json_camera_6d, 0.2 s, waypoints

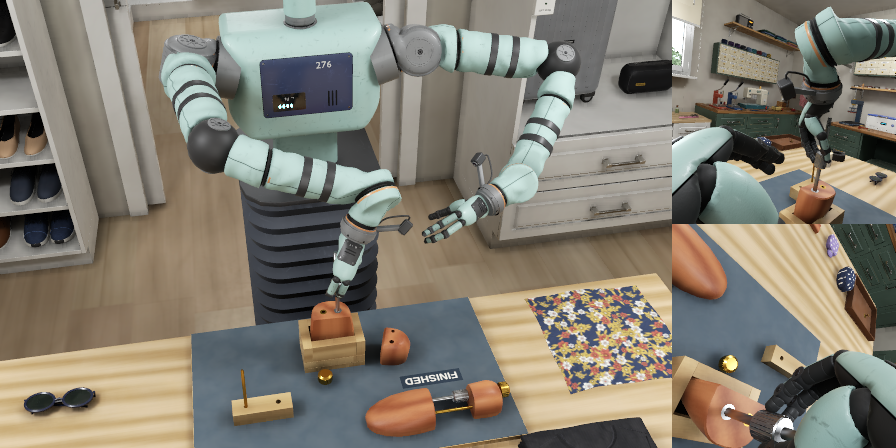R 4 112 1385, -23 48 84, -36 76 -54, 19, tips 9 23 104, 21 55 105, 5 55 105. L 186 3 1466, -87 35 35, 22 -37 90, 81, tips 13 10 103, 18 -89 104, 3 -89 105. Base. Camera 1153, -1 -78 -62
{"right": {"position": [0.004, 0.112, 1.385], "rotation": [0.904, 0.427, 0.002, -0.360, 0.764, -0.535], "gripper": 0.019, "thumb": [0.009, 0.023, 0.104], "index": [0.021, 0.055, 0.105], "middle": [0.005, 0.055, 0.105]}, "left": {"position": [0.186, 0.003, 1.466], "rotation": [-0.450, -0.859, -0.246, 0.215, -0.371, 0.903], "gripper": 0.081, "thumb": [0.013, 0.010, 0.103], "index": [0.018, -0.089, 0.104], "middle": [0.003, -0.089, 0.105]}, "base": [0.000, 0.000, 0.000]}

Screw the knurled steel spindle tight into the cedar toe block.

{"right": {"position": [0.004, 0.112, 1.385], "rotation": [0.903, 0.430, 0.001, -0.364, 0.765, -0.532], "gripper": 0.022, "thumb": [0.009, 0.022, 0.104], "index": [0.021, 0.058, 0.105], "middle": [0.005, 0.058, 0.105]}, "left": {"position": [0.186, 0.003, 1.466], "rotation": [-0.450, -0.859, -0.246, 0.215, -0.371, 0.903], "gripper": 0.081, "thumb": [0.013, 0.010, 0.103], "index": [0.018, -0.089, 0.104], "middle": [0.003, -0.089, 0.105]}, "base": [0.000, 0.000, 0.000]}
